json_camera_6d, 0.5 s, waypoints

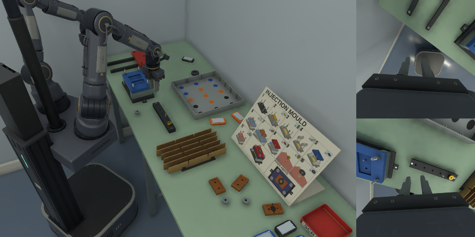R -121 -157 1531, 0 74 67, 75 45 -49, 26. L -505 -377 1759, 1 75 67, 80 39 -45, 30. Base. Camera 1058, 0 -74 -67
{"right": {"position": [-0.121, -0.157, 1.531], "rotation": [0.664, -0.504, 0.552, 0.748, 0.449, -0.490], "gripper": 0.026}, "left": {"position": [-0.505, -0.377, 1.759], "rotation": [0.597, -0.538, 0.595, 0.803, 0.393, -0.449], "gripper": 0.030}, "base": [0.000, 0.000, 0.000]}

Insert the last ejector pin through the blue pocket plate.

{"right": {"position": [-0.062, -0.072, 1.473], "rotation": [0.683, -0.492, 0.539, 0.730, 0.461, -0.504], "gripper": 0.026}, "left": {"position": [-0.505, -0.377, 1.758], "rotation": [0.597, -0.538, 0.595, 0.803, 0.394, -0.448], "gripper": 0.030}, "base": [0.000, 0.000, 0.000]}
